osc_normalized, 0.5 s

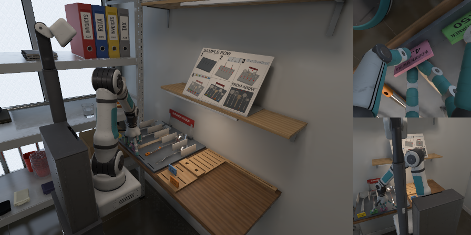R 340 276 39, 3 3 -100, 100 0 3, 18, tips 0 -17 147, 108 -35 134, 10 13 146, -10 14 147, -111 -36 130. Base. Camera -200 -707 748, 62 67 -41, 75 -66 6

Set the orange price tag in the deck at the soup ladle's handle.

[0.035, -0.120, 0.221, 0.000, 0.000, 0.000, 0.76, 0.000, 0.000, 0.000, 0.002, 0.000, -0.001, 0.000, 0.000, 0.000, 0.000, 0.000, 0.000, 0.000, 0.000, 0.000, 0.000, 0.000, 0.000]
